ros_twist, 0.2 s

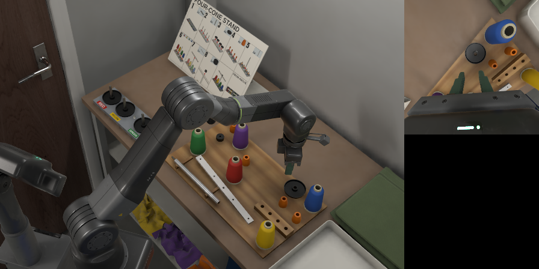R 475 -470 115, 1 0 -100, -97 -22 -1, 33. Base. Camera -595 -490 1469, 63 18 -76, 28 -96 1

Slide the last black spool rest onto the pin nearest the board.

twist: {linear: {x: -0.025, y: -0.133, z: -0.149}, angular: {x: -0.02, y: -0.01, z: -0.55}}
gripper: {position: 0.033}
cmd_vel: {linear: {x: 0.000, y: 0.000}, angular: {z: 0.00}}
